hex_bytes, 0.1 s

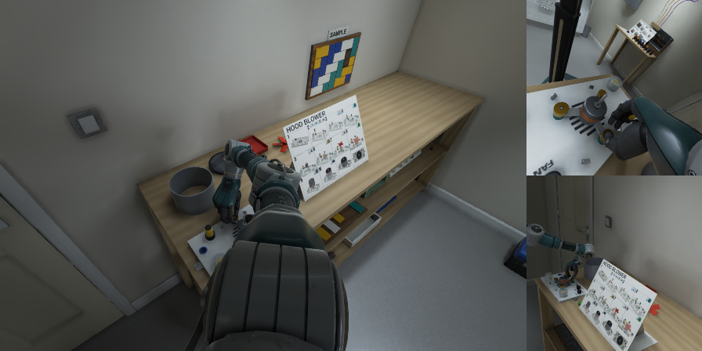R -103 694 545, 4 100 -6, -38 -4 -92, 16, tips 20 37 121, 24 67 125, 6 67 125, -10 40 66, -21 39 59. Base. Head -83 43. Camera 1630, 0 68 73, 100 0 0

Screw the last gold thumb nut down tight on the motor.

8058017FE8008008008537F87EF7FE800800800800800800800800800800800800800800800800800
